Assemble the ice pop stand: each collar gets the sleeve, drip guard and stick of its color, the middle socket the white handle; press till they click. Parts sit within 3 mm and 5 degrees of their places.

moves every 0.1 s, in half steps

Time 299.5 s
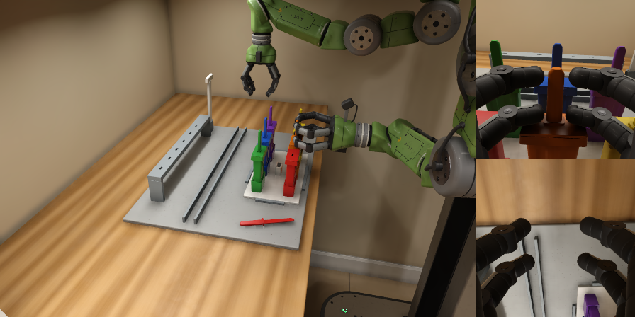C530 R517604546500600500597500475041t519472647i518529647m482528646r482471646e584554511 L533602464403500523523499597018t519517630i518483631m482483630r482517630e590577377

L498500498498504500500
hold
hold
Lt500497500i500503500m500503500r500497500
Lt500495500i500505500m500505500r500495500
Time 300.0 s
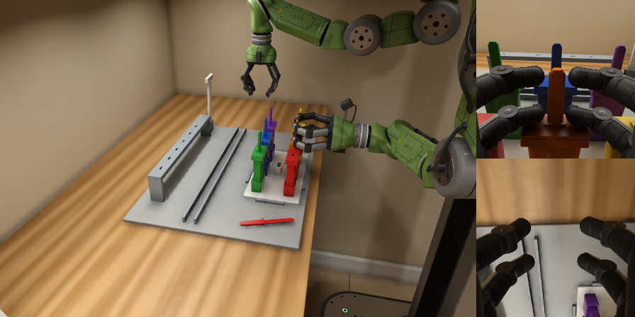C530 R517604546500600500597500475041t519472647i518529647m482528646r482471646e584554511 L533602464403500524524499597016t519516630i518484631m482484630r482516630e591577376

Lt500495500i500505500
Lt500496500i500505500m500505500r500495500
Lt500501500i500501500m500501500r500499500
Lt500496496i500510494m500510494r500491494
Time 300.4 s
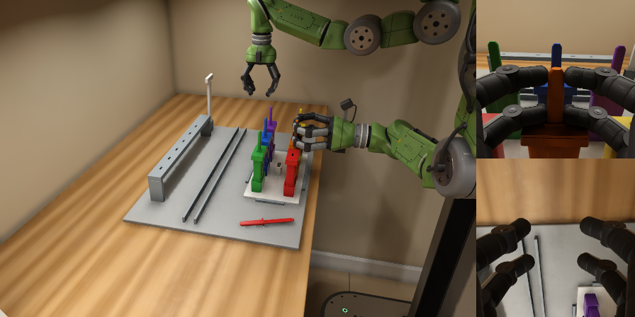C530 R517604546500600500597500475041t519472647i518529647m482528646r482471646e584554511 L533602464403500524524499597010t519514631i518487631m482486631r482514631e591577376

Lt500490492i500518487m500518487r500482488
Lt500486490i500522484m500523484r500477484
Lt500487492i500520486m500521486r500479486
Li500520488
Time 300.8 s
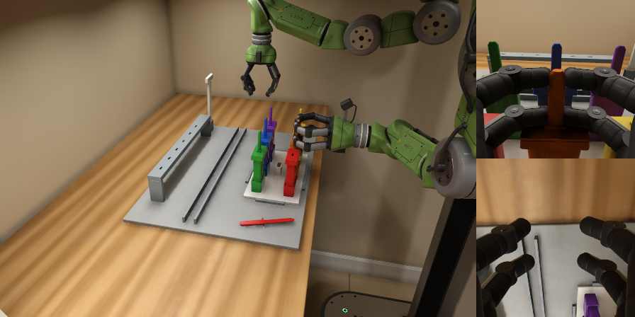C530 R517604546500600500597500475041t519472647i518529647m482528646r482471646e584554511 L533602464403500524524499597006t519512628i518490629m482489629r482512629e591577376

Lm500520487
hold
hold
L502500500500502500500
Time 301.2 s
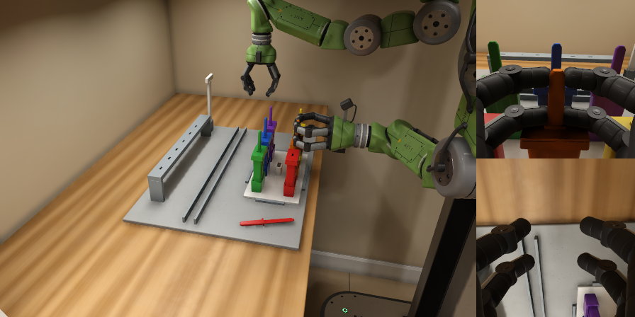C530 R517604546500600500597500475041t519472647i518529647m482528646r482471646e584554511 L533602465403500524524499597006t519512629i518490629m482489629r482512629e591577376

L502502500500504500500
L502510498500504500500
L503518497
L503524497
